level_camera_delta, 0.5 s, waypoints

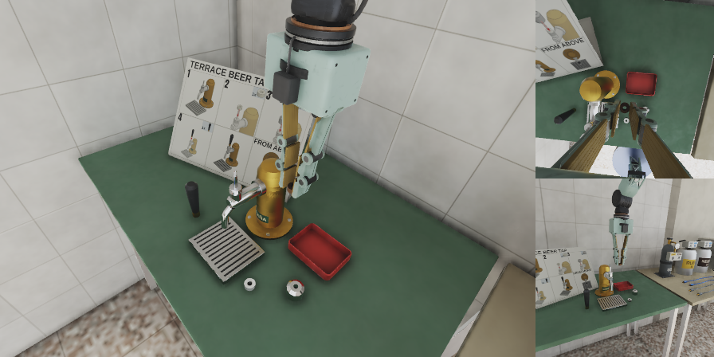R 65 345 402, -2 100 -1, 65 1 -76, 22. Camera 558, 3 65 76, 100 -4 0

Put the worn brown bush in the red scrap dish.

R575625489501511498496
